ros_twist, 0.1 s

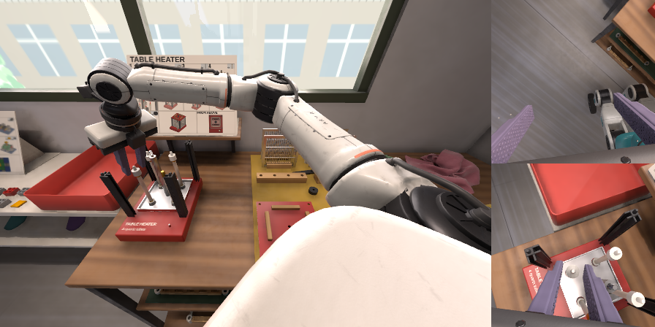R 622 -136 214, 40 8 -91, 18 -98 0, 33. L 379 330 394, 0 0 -100, 0 -100 0, 128. Base. Head -49 37. Camera 127 -66 509, 52 -60 -60, -75 -66 0

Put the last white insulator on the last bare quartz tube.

right_twist: {linear: {x: -0.001, y: 0.000, z: 0.196}, angular: {x: 0.00, y: 0.00, z: 0.00}}
right_gripper: {position: 0.033}
left_twist: {linear: {x: 0.000, y: 0.000, z: 0.000}, angular: {x: 0.00, y: 0.00, z: 0.00}}
left_gripper: {position: 0.128}
cmd_vel: {linear: {x: 0.000, y: 0.000}, angular: {z: 0.00}}
head: {pan: 0.00, tilt: 0.00}
